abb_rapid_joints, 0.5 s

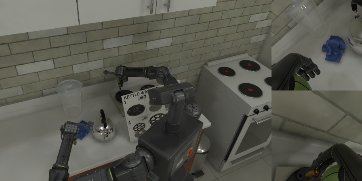R joints 98 29 -118 54 72 -70 87, 673 -349 95, -1 -1 -100, 58 -81 0, 3, tips 15 34 124, 24 57 126, 5 47 124, -10 43 56, -22 42 51. L joints 66 59 -60 115 65 -71 29, 492 212 130, -1 0 -100, -92 40 1, 42, tips 15 -18 124, 21 -75 126, 4 -76 125, -13 -76 122, -28 -78 109. Torso joints 469. Base. Camera -308 676 1206, 49 -60 -63, -75 -66 5
T_ROB_R: MoveAbsJ [98.3,28.8,-117.7,54.2,71.8,-70.3,86.8], vmax, fine, tool0;
T_ROB_R: g_MoveTo 3.0;
T_ROB_R: Set_thumb [14.7,34.3,123.8];
T_ROB_R: Set_index [23.8,57.2,125.9];
T_ROB_R: Set_middle [5.4,47.4,123.8];
T_ROB_R: Set_ring [-9.9,42.9,56.0];
T_ROB_R: Set_little [-21.9,41.8,50.5];
T_ROB_L: MoveAbsJ [66.4,58.6,-60.5,114.8,65.1,-70.8,29.5], vmax, fine, tool0;
T_ROB_L: g_MoveTo 42.4;
T_ROB_L: Set_thumb [15.1,-18.1,124.1];
T_ROB_L: Set_index [21.2,-75.4,125.7];
T_ROB_L: Set_middle [3.9,-75.6,125.1];
T_ROB_L: Set_ring [-12.7,-75.7,121.9];
T_ROB_L: Set_little [-27.6,-78.0,109.0];
Set_torso [468.8];
Set_base [0.0,0.0,0.0];

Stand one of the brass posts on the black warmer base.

T_ROB_R: MoveAbsJ [96.7,26.9,-120.1,51.4,73.2,-67.0,86.9], vmax, fine, tool0;
T_ROB_R: g_MoveTo 0.0;
T_ROB_R: Set_thumb [16.6,45.2,120.6];
T_ROB_R: Set_index [21.7,47.1,122.4];
T_ROB_R: Set_middle [5.4,47.3,123.7];
T_ROB_R: Set_ring [-10.1,42.3,55.9];
T_ROB_R: Set_little [-21.4,41.4,50.7];
T_ROB_L: MoveAbsJ [66.5,58.6,-60.4,114.9,65.3,-70.9,29.5], vmax, fine, tool0;
T_ROB_L: g_MoveTo 42.6;
T_ROB_L: Set_thumb [15.3,-17.9,124.1];
T_ROB_L: Set_index [21.2,-75.5,125.7];
T_ROB_L: Set_little [-27.5,-77.4,108.9];
Set_torso [467.7];
Set_base [-0.1,0.0,0.0];
